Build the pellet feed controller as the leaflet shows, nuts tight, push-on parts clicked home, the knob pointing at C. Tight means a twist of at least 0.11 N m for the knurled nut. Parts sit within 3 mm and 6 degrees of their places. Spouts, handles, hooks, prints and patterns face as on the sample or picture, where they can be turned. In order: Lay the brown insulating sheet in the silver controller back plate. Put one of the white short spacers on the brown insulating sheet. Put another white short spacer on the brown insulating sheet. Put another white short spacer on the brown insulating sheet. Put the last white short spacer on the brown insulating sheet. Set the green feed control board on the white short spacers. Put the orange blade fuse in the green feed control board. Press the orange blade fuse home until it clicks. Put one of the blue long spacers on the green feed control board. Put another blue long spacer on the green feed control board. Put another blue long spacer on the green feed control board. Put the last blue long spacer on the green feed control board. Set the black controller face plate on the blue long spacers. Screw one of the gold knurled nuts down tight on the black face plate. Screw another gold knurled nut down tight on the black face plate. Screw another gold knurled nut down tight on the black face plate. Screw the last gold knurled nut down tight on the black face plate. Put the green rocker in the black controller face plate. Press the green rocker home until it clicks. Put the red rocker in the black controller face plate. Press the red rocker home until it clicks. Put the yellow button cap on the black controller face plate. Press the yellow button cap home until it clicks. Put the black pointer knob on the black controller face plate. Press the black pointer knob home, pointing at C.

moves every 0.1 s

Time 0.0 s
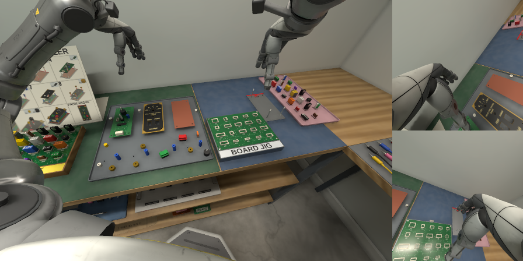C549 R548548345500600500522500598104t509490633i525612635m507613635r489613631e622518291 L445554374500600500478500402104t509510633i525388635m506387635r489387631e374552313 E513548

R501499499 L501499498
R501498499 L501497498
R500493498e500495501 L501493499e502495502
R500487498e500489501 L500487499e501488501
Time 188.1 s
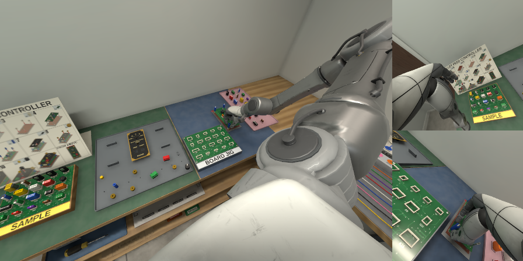C549 R548647390498600503442496582011t515532634i516570635m507548577r489543571e608530337 L350554274500600500563500423104t509510633i525388635m506387635r489387631e354552181 E461548

R500487499
R498479498m500500502
R493473498
R481474498i500499500m500500502
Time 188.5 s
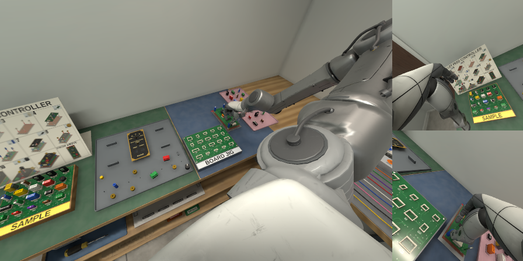C549 R545638391498600503442496582010t515532635i516570635m507548579r489543571e610526334 L350554274500600500563500423104t509510633i525388635m506387635r489387631e354552181 E461548

R468478497500501500500m500500502
R457488496500502500500m500499501
R451495495500502500500
R449499493501502500500e471508529
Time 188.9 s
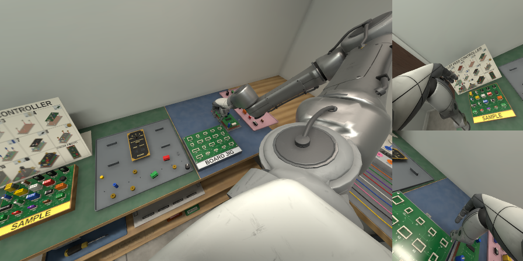C549 R527634389497600503444496583010t515532635i517569635m507547580r489543571e606527338 L350554275500600500563500423104t509510633i525388635m506387635r489387631e354552181 E461548

R448499491501502500500e468508530
R448498489501502500500e464508530
R450499485500503500500e464509528
R450498484e460509527
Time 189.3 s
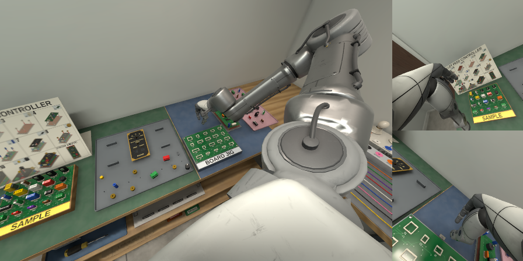C549 R505633384498600503448496585009t515532635i517569635m507547580r489543571e592530350 L351554274500600500563500423104t509510633i525388635m506387635r489387631e355552181 E461548

R450499482500502500500
R450499481501502500500
R452500478501502500500
R454499475500502500500e452507519
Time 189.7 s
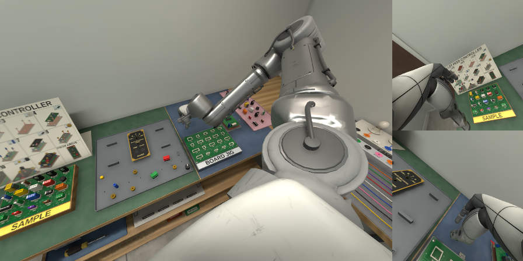C549 R483634376498600503450496587009t515532635i517569635m507547580r489543571e574535360 L351554274500600500563500423104t509510633i525388635m506387635r489387631e355552181 E461548

R455499473500502500500e447508516
R456499471500502500500e446508513
R457499469500503500500e445510510
R459498468e447509507
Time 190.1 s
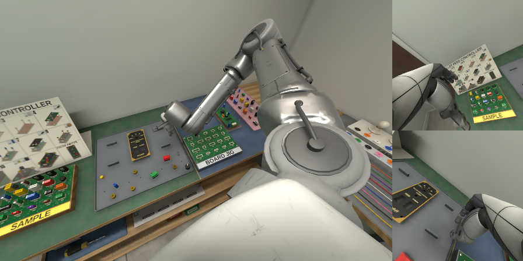C549 R464633363498600503453496588009t515532635i517569635m507547580r489543571e552538366 L351554274500600500563500423104t509510633i525388635m506387635r489387631e355552181 E461548

R460499466500502500500e446509504
R462499464500502500500e445510500
R463499463500502500500e446511497
R464499462500502500500e444510492
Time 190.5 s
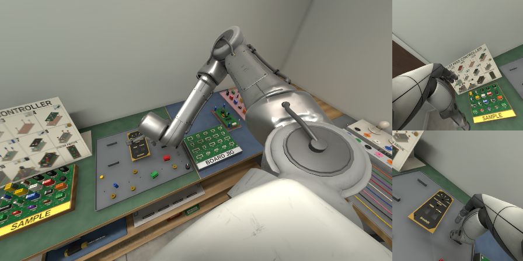C549 R448633348499600503456496590009t515532635i517569635m507547580r489543571e529542367 L351554274500600500563500423104t509510633i525388635m506387635r489387631e355552181 E461548

R465499461500502501500e445508489
R467500460500502500500
R467498459500502500500
R469499458500502500500e449511481
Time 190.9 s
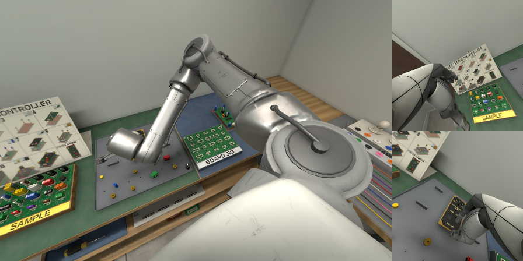C549 R433633331499600503459496591009t515532635i517569635m507547580r489543571e506545361 L351553274500600500563500423104t509510633i525388635m506387635r489387631e355552181 E461548

R471499457500502500500e452510478
R472499457500502501500e454511475
R473500457500502501500e457512473
R476505461e461514472
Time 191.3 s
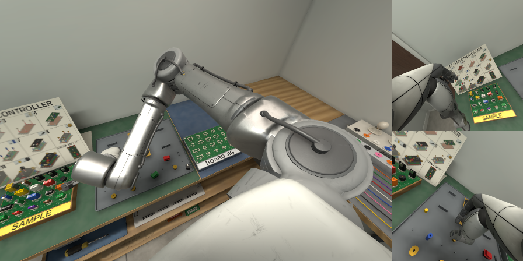C549 R420634312499600504462496592009t515532635i517569635m507547580r489543571e486551351 L351555274500600500563500423104t509510633i525388635m506387635r489387631e355552181 E461548

R480513466500501500500e468518474
R487518478500501500500e478518480
R494521489e489518488
R499515497e496511495
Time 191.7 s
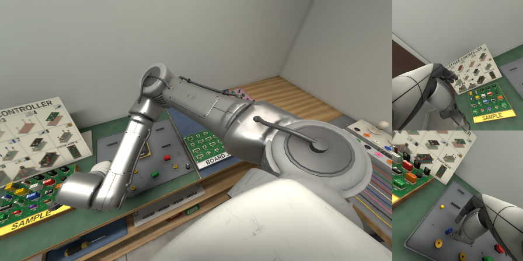C549 R415642304499600504463496593009t515532635i517569635m507547580r489543571e477558343 L351554274500600500563500423104t509510633i525388635m506387635r489387631e356552181 E461548

hold
hold
hold
hold
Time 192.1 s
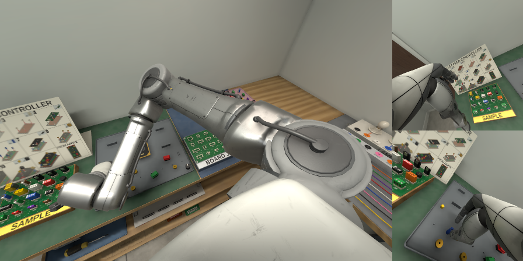C549 R415642304499600504463496593009t515532635i517569635m507547580r489543571e476558342 L351554274500600500563500423104t509510633i525388635m506387635r489387631e355552181 E461548

hold
hold
R503499501
hold
hold
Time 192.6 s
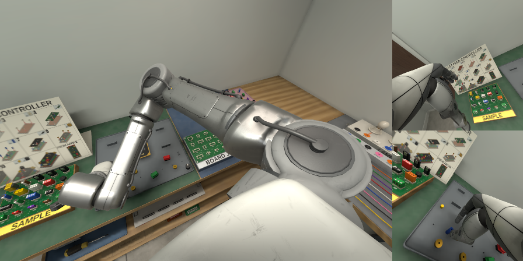C549 R415642305499600504463496593009t515532635i517569635m507547580r489543571e477558342 L351554274500600500563500423104t509510633i525388635m506387635r489387631e355552181 E461548

hold
R502508501
R502516501
R502517501
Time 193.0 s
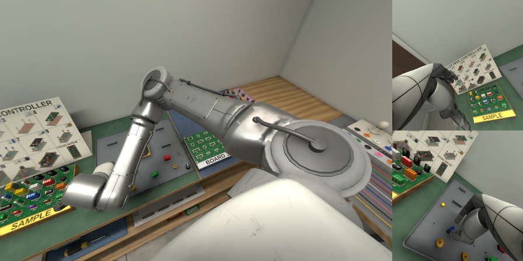C549 R415646305499600504463496593009t515532635i517569635m507547580r489543571e477561342 L351554274500600500563500423104t509510633i525388635m506387635r489387631e355552181 E461548

R502514500
R502511500
R502508500
hold
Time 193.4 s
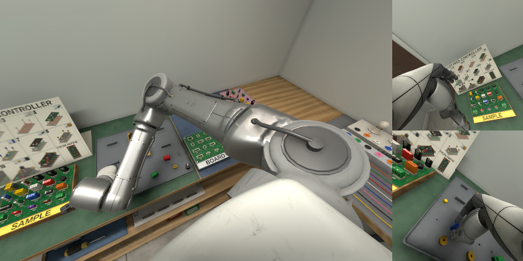C549 R415651305499600504463496593009t515532635i517569635m507547580r489543571e477565341 L351554274500600500563500423104t509510633i525388635m506387635r489387631e355552181 E461548

R501500500
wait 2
Rt501503500i500499500
Rt501506500i500496500
hold
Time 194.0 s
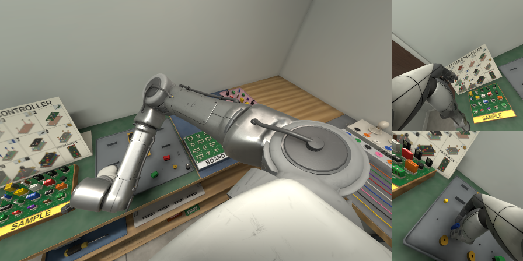C549 R415651305499600504463496593006t516534635i517568635m507547580r489543571e477565341 L351554274500600500563500423104t509510633i525388635m506387635r489387631e355552181 E461548

Rt501505500i500496500
Rt501505500i501496500
Rt500500499i500496500
Ri500497500
